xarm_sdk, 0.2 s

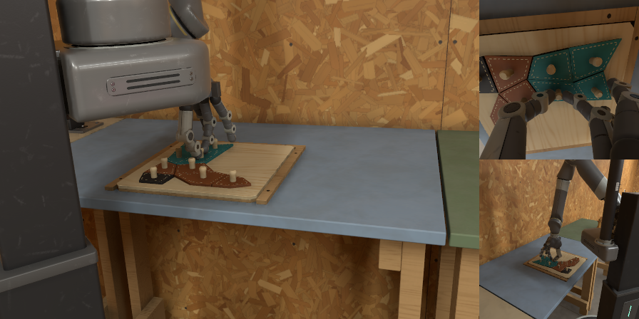R 318 289 43, 6 2 -100, 86 51 7, 10, tips 0 -19 175, 30 95 176, 0 15 177, -30 94 176. Base. Camera -173 -687 366, 49 81 -31, 85 -53 -5
arm.set_servo_cartesian([318.0, 289.2, 43.0, 176.2, 0.7, 120.8])
arm.set_gripper_position(56)
arm.move_thumb(0.0, -18.8, 174.9)
arm.move_index(30.3, 95.2, 175.8)
arm.move_middle(0.0, 14.5, 177.0)
arm.move_ring(-30.3, 94.0, 175.9)
base.move(0.0, 0.0, 0.0)

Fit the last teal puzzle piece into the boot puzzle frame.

arm.set_servo_cartesian([317.7, 288.9, 43.5, 176.2, 0.7, 120.8])
arm.set_gripper_position(49)
arm.move_thumb(0.0, -19.3, 174.9)
arm.move_index(30.3, 94.8, 175.9)
arm.move_middle(0.0, 14.6, 177.1)
arm.move_ring(-30.3, 94.1, 175.8)
